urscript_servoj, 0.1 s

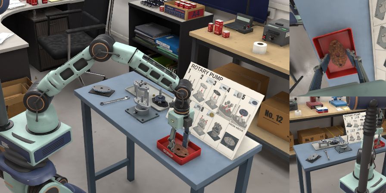R joints 56 45 -8 76 7 60 -140, 325 -518 26, 1 1 -100, 97 -25 0, 66. Torso joints 286. Base. Camera -782 -1147 981, 70 52 -49, 60 -80 2
servoj([0.9721, 0.7835, -0.1382, 1.3194, 0.1222, 1.0497, -2.4510])
rq_move(133)
set_torso([0.286])
set_base([0.000, 0.000, 0.0000])

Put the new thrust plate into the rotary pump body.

servoj([0.9720, 0.7774, -0.1383, 1.3180, 0.1212, 1.0564, -2.4502])
rq_move(121)
